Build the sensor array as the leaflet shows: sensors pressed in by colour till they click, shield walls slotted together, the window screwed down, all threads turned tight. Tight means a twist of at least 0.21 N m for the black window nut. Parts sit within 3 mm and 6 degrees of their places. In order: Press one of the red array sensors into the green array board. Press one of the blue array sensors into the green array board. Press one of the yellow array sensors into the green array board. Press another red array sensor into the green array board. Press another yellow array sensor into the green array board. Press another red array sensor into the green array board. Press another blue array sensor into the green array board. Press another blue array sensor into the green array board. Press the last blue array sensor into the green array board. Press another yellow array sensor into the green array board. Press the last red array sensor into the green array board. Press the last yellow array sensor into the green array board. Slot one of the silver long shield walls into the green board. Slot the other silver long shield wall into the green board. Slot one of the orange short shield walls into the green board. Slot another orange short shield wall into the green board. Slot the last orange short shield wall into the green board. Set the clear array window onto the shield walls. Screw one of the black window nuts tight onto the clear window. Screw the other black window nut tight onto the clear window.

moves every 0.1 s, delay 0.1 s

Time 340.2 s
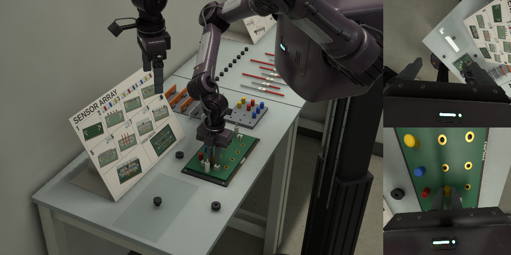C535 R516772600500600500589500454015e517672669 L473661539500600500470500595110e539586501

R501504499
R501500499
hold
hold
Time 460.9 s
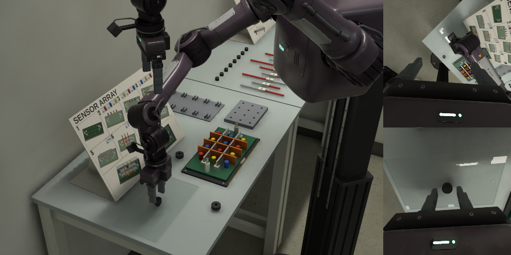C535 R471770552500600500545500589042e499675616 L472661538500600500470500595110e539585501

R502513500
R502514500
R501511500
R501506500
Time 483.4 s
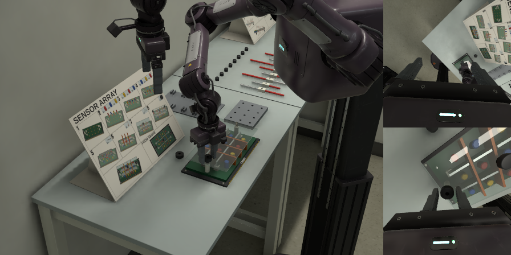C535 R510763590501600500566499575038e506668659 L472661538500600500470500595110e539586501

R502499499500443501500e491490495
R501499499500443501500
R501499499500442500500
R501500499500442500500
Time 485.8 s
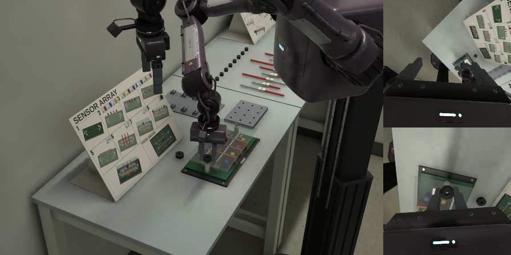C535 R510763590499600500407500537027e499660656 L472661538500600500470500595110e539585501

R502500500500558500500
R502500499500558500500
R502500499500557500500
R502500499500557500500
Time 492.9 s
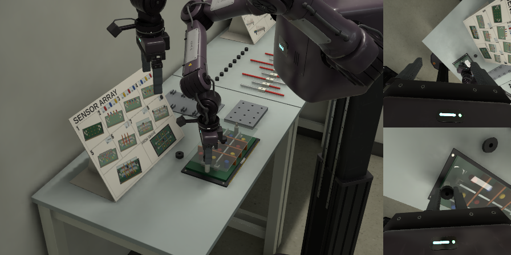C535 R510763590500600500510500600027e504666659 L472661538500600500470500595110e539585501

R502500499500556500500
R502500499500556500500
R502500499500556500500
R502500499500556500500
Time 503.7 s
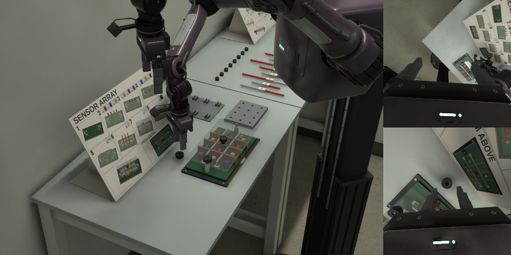C535 R487769614500600500452500588042e510657671 L472661538500600500470500595110e539586501

R502511500
hold
hold
hold
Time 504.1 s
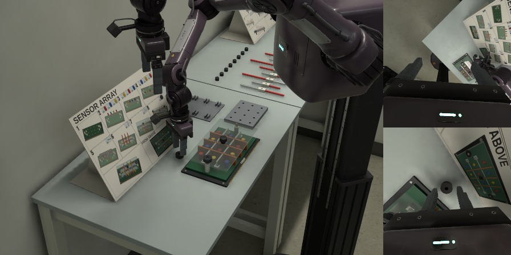C535 R487772614500600500452500588042e510659671 L472661538500600500470500595110e539585501

R501505499
R501511498
R501513498
R501510498
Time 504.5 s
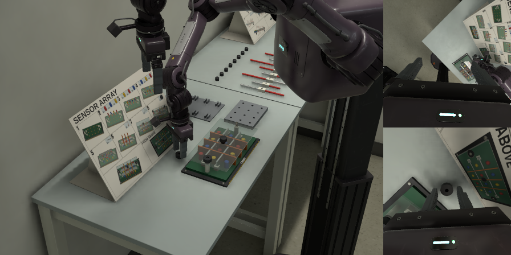C535 R487776614500600500452500588042e509661669 L472661538500600500470500595110e539586501

R502505499
hold
hold
hold
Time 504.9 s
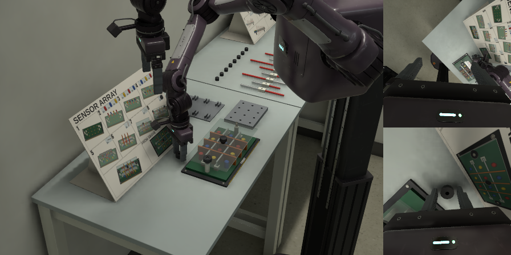C535 R487778614500600500452500588042e509662669 L472661538500600500470500595110e539585501

R501499500500499500478
hold
hold
hold
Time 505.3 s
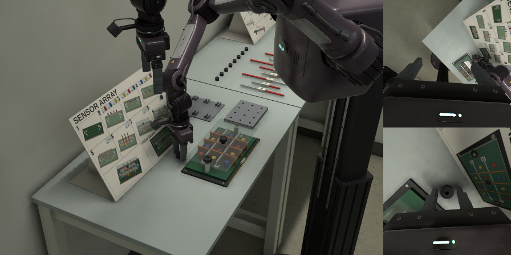C535 R487778614500600500451500587037e509661669 L472661538500600500470500595110e539586501

R501499499
hold
hold
R501494499
R502487500
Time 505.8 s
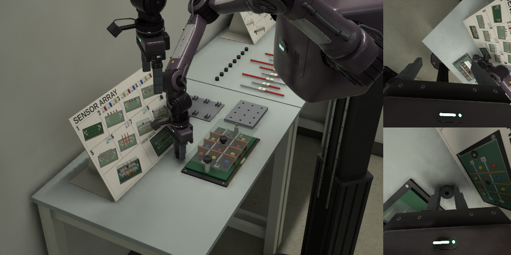C535 R487778614500600500451500587029e509661669 L472661538500600500470500595110e539586501

R502478501
R505471502500498500500
R517469508500489500500
R531471516500481500500
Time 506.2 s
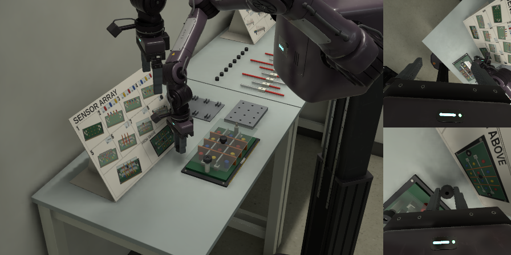C535 R488767615500600500448500586029e512655675 L472661538500600500470500595110e539585501

R540478521500476500500
R543484524500473500500
R544488525500472500500
R544488524500472500500
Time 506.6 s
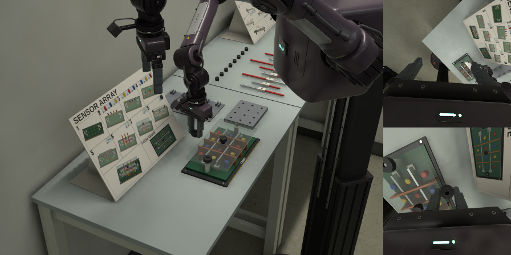C535 R505758625499600500420500560029e524646686 L472661538500600500470500595110e539586501

R544488524501472500500
R543488523500472500500
R544488523500472499500
R543488524500472500500
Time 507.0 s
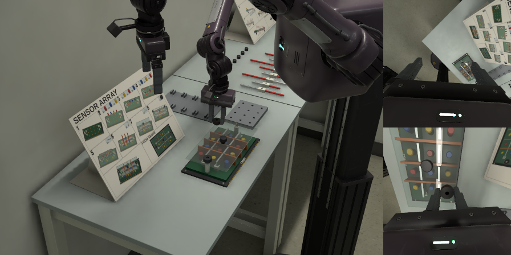C535 R524753636500600500402500522029e539634694 L472661538500600500470500595110e539586501

R536494520500476500500
R528500515500482500500
R515504508500490500500
R505506502
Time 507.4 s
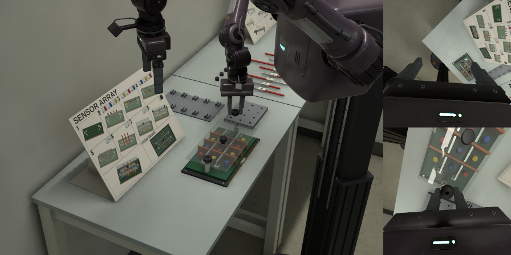C535 R538752644500600500401500490029e547626696 L473661538500600500470500595110e539586501

hold
R501501499
hold
hold
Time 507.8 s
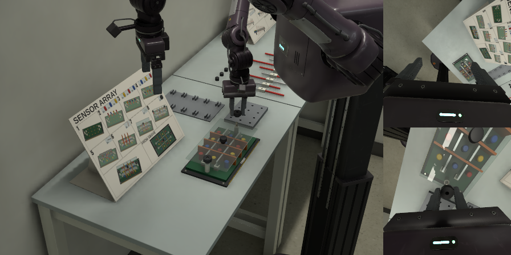C535 R538753644500600500401500489029e546627696 L472661538500600500470500595110e539586501

hold
R501502500
R501504500
R501505499
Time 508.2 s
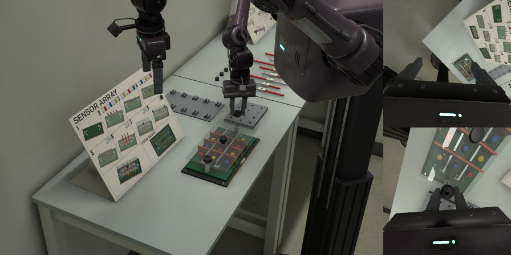C535 R538754644500600500401500489029e545627696 L472661538500600500470500595110e539586501

R502505499
R502505500
R502505500
R502505499
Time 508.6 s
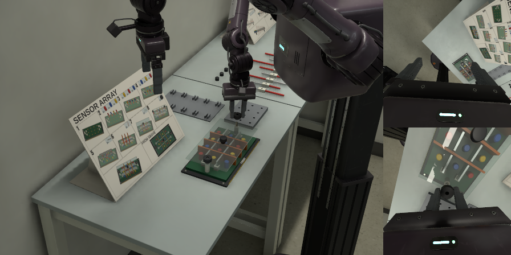C535 R538756644500600500401500489029e544629696 L472661538500600500470500595110e539586501

R502505499
R501505500
R501505500
R501504499
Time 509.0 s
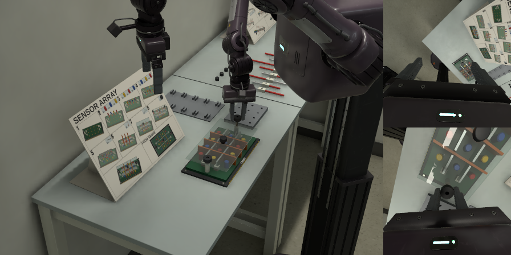C535 R538759644500600500401500489029e542631695 L472661538500600500470500595110e539586501

R501503499
R502504499
R502504499
R501504500
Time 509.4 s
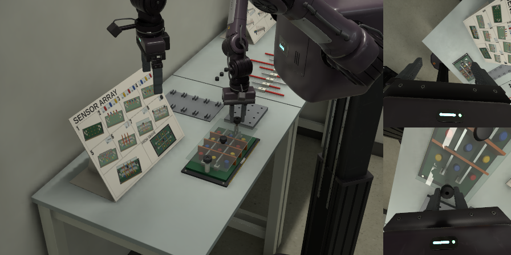C535 R538761644500600500401500489029e541633695 L472661538500600500470500595110e539586501

R501504500
R502503499
R502502500
R502499500
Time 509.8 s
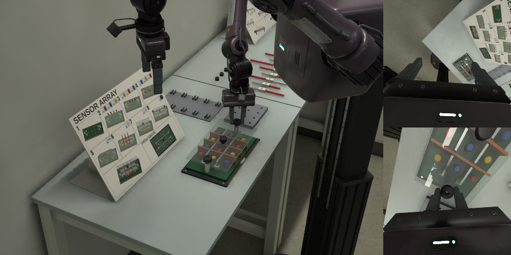C535 R538762644500600500401500489029e540634695 L472661538500600500470500595110e539586501

hold
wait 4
R502499500500523500500
R502499500500547500500
R502499500500555500500
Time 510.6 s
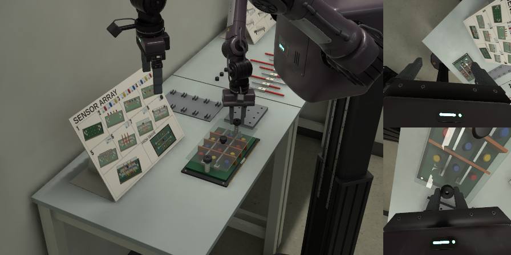C535 R538762644500600500401500513029e540634695 L472661538500600500470500595110e539586501

R502499500500555500500
R502499499500555500500
R502499499500556500500
R502499499500556500500
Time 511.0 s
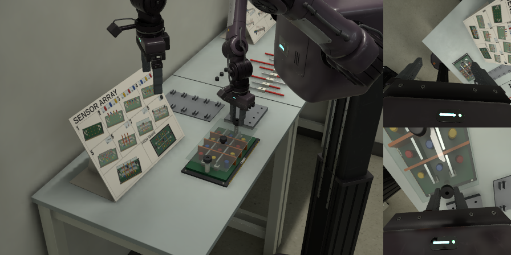C535 R538762644500600500443500582029e540634695 L472661538500600500470500595110e539586501

R502499500500555500500
R502500500500555500500
R502500500500556500500
R502500500500555500500
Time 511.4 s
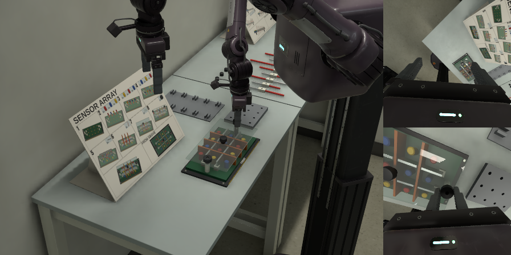C535 R538763644500600500524500597029e540634694 L472661538500600500470500595110e539586501

R501500500500555500500
R501500500500555500500
R501500500500555500500
R501500500500556500500
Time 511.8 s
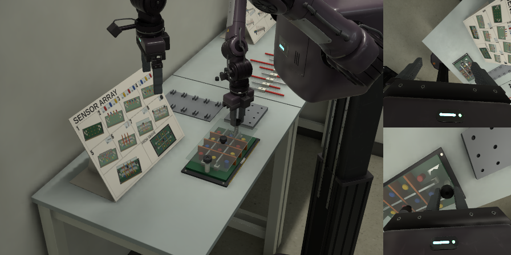C535 R538763643500600500583500556029e540634694 L472661538500600500470500595110e539586501

R501500500500556500500
R502500500500555500500
R502500501500555500500
R502500501500555500500
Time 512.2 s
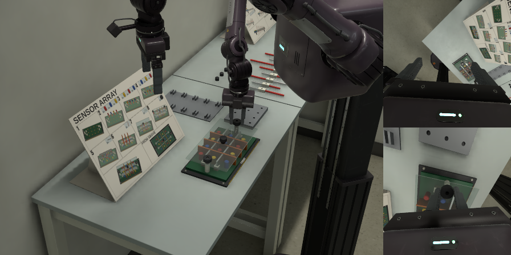C535 R538763643500600500594500465029e539634694 L472661538500600500470500595110e539586501

R502500501500555500500
R502500501500555500500
R502500501500555500500
R502500501500555500500e503502501 Le498501503
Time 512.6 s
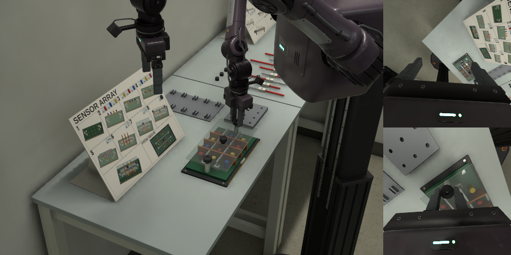C535 R538763644500600499536499407029e540634694 L472661538500600500470500595110e539586501

R502500501500556500500
R502500500500557500500
R502500500500552500500
R502500500500532500500
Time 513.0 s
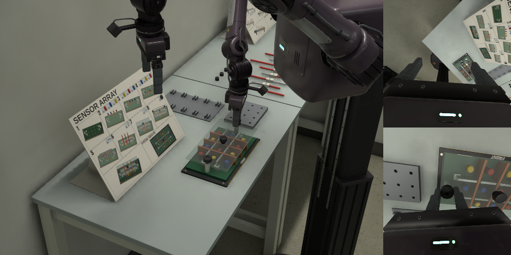C535 R538763644500600500455500411029e540634695 L472661538500600500470500595110e539586501

R502500500500511500500
hold
hold
R502500500500500500510
R502500500500500500508
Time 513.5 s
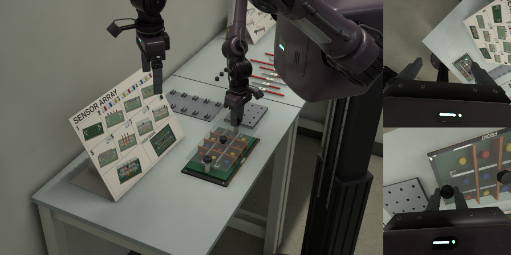C535 R538763644500600500439499421029e540634695 L472661538500600500470500595110e539586501

hold
hold
R501499499500487500500
R501499498500466500500
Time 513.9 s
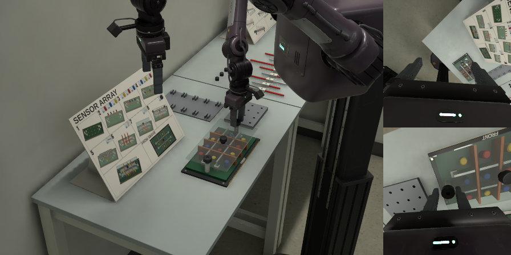C535 R538763644500600500441500419037e540634695 L472661539500600500470500595110e539586501

R501499498500452500500
R501499499500447500500
R501499500500447500500
R501500500500447500500
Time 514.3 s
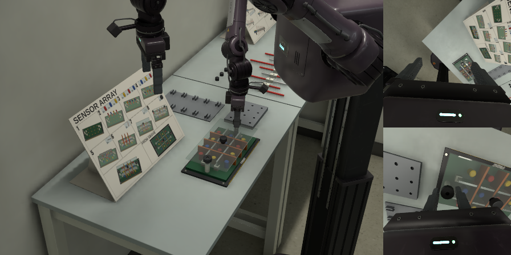C535 R538763644500600499509499400037e540634695 L472661538500600500470500595110e539586501

R502500500500447500500
R502499499500447501500
R501499499500447501500
R501499499500446500500
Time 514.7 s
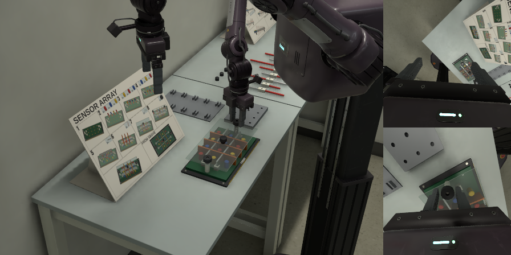C535 R538763644500600500578500438037e540634695 L472661538500600500470500595110e539586501

R501500499500447500500
R502500499500447500500
R501499500500447501500
R501499500500447501500
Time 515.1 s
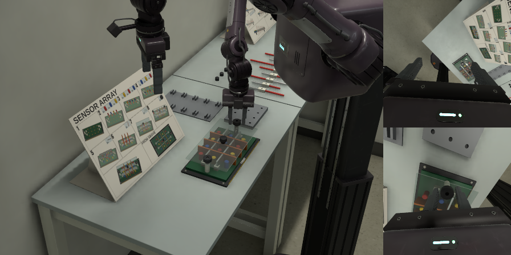C535 R538763644501600500599499514037e540634694 L472661538500600500470500595110e539586501

R502499499501447500500
R501499499500447500500
R501500499500447500500
R501500500500447501500
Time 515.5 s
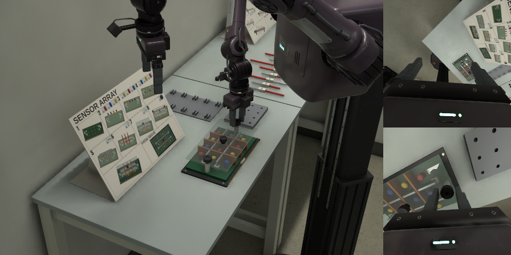C535 R538763644501600500558500581037e539634694 L472661538500600500470500595110e539586501

R502499500500446500500
R502499500500446500500
R501499499500447500500
R501500499500447500500
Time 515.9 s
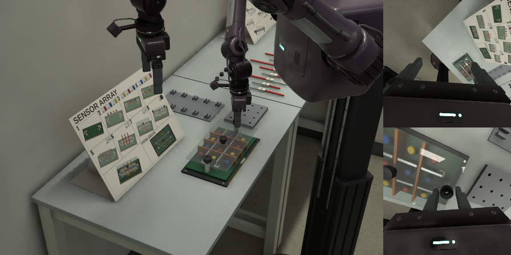C535 R538763644500600500480500598037e539634694 L472661538500600500470500595110e539586501

R501500499500447500500
R501499499500447501500
R501499499500447500500
R501499500500447500500e503501501 Le498501504
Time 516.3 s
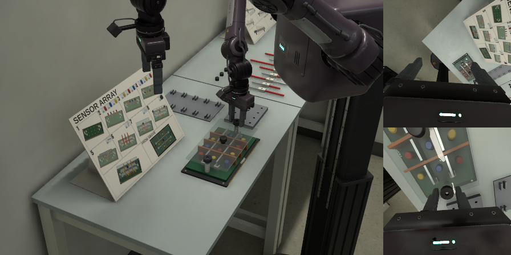C535 R538763644500600500415500553037e539634694 L472661538500600500470500595110e539586501

R501499500500459500500
R501499499500480500500
hold
hold
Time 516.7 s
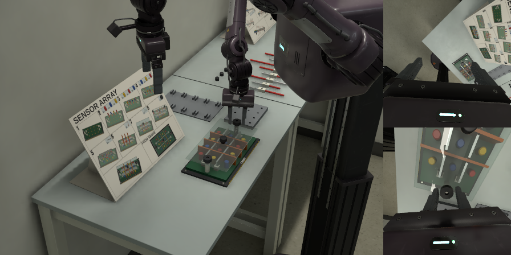C535 R538763644500600500400500509037e540634694 L472661538500600500470500595110e539586501

hold
R501500499500500500484
hold
hold
hold
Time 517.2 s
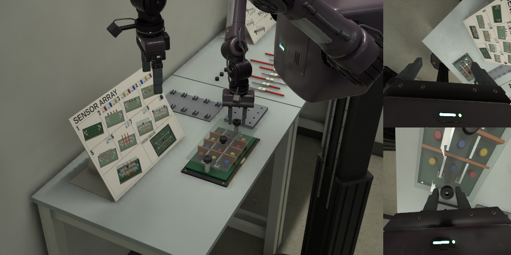C535 R538763643500600500400500508033e539635694 L472661538500600500470500595110e539586501

hold
R501499500
R501499500500512501500
R501499500500534501493
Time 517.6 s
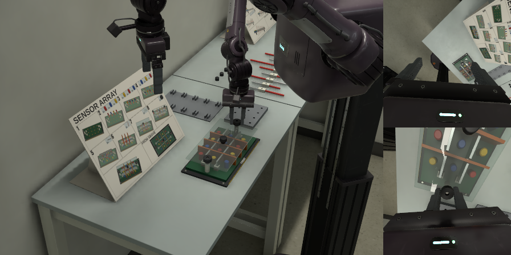C535 R538763643500600500401500516027e540635694 L472661538500600500470500595110e539586501

R501499500500548500500
R501499500500552500504
R502499500500553501500
R502499500500553501500
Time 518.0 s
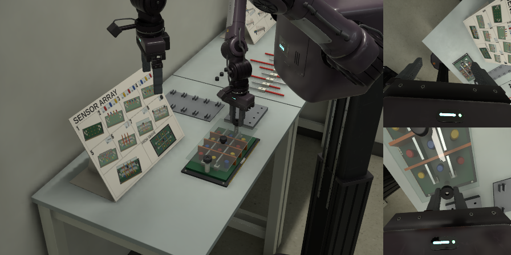C535 R538763644500600500440500580027e540634694 L472661538500600500470500595110e539586501

R502499500500554500500
R502499500501554500500
R502499500501553500500
R502499499500553500500
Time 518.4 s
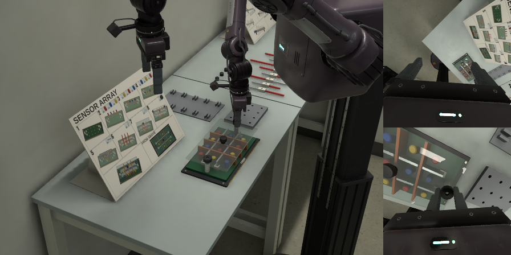C535 R538763644500600500517500599027e539634694 L472661538500600500470500595110e539586501

R502499499500553500500
R502499499500553500500
R502499499500553500500
R502499499500553500500
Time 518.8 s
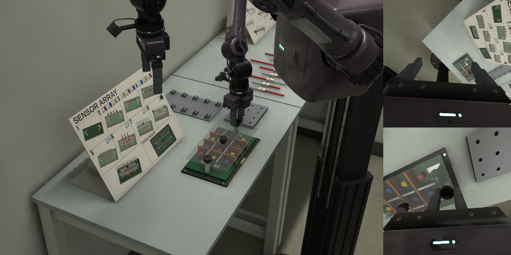C535 R538763644500600500583500556027e539634694 L472661538500600500470500595110e539586501

R502499499500553500500
R502499499500554500500
R501499499500554500500
R501499499500553500500
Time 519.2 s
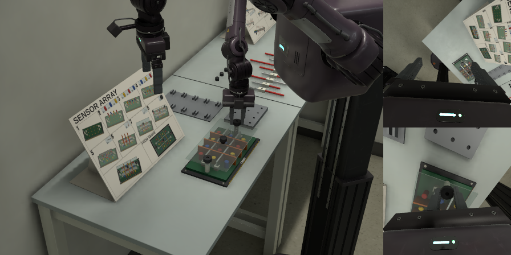C535 R538763644500600500597500478027e539634694 L472661538500600500470500595110e539586501

R501499499500553500500
R501499499500553500500
R501500499500553500500
R501500499500554500500
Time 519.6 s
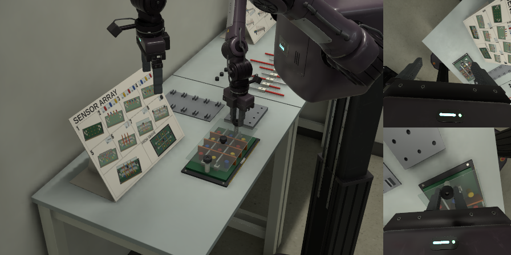C535 R538763644500600500551500414027e539634694 L472661538500600500470500595110e539586501

R501500499500554500500
R501500499499553500500
R501500499499553500500e504501501 Le498501503
R501500499500553500500
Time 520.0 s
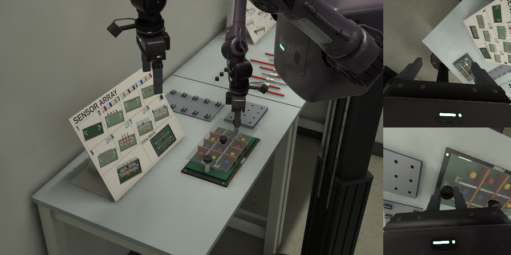C535 R538763644500600500476500403027e540635694 L472661538500600500470500595110e539586501

R501500499500546500500
R501499500500522500500
hold
hold
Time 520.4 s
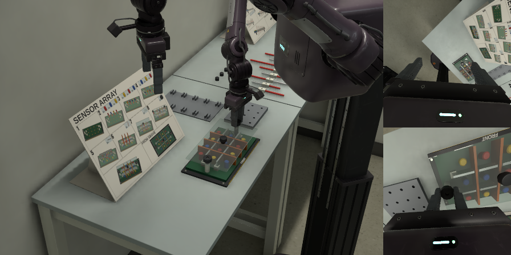C535 R538763644500600500439500421027e540635695 L472661538500600500470500595110e539586501

hold
R501499500499500501510
hold
R501500500500500500500
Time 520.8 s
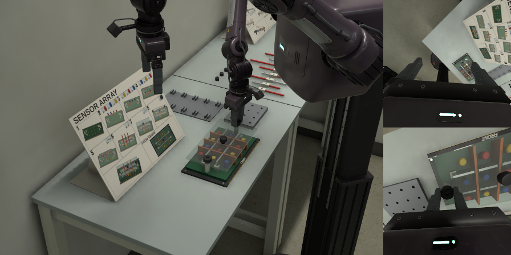C535 R538763644500600500439500421027e540635695 L472661538500600500470500595110e539586501

hold
R501499499
hold
R501499499500487500500
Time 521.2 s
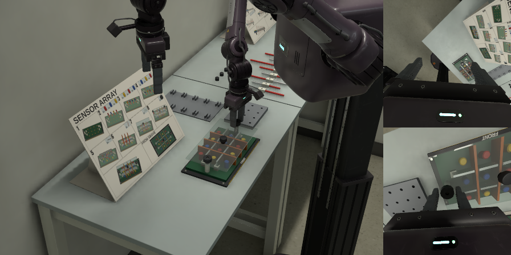C535 R538763644500600500439500421037e540635695 L472661538500600500470500595110e539586501

R501499499500464500500
R502500499500449500500
R502500499500445500500
R501499500500444500500
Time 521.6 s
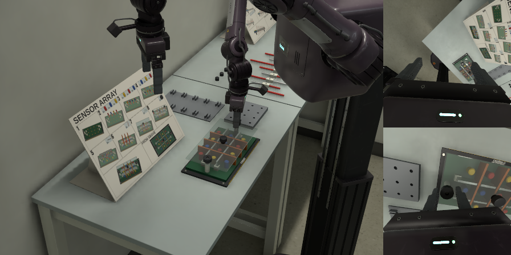C535 R538763644500600500502500400037e540635694 L472661538500600500470500595110e539586501

R502499500500444500500
R502499499500444500500
R501500499500443500500
R501500499500443500500
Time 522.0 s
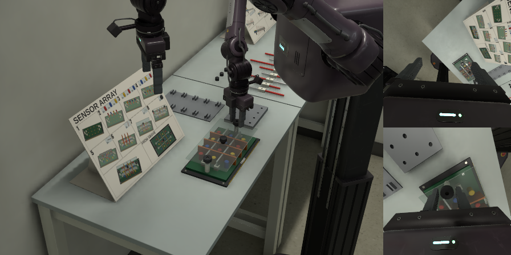C535 R538763644501600500569500428037e540635694 L472661538500600500470500595110e539586501

R501499500500444500500
R502499500500444500500
R502499500500444501500
R501499499500444501500
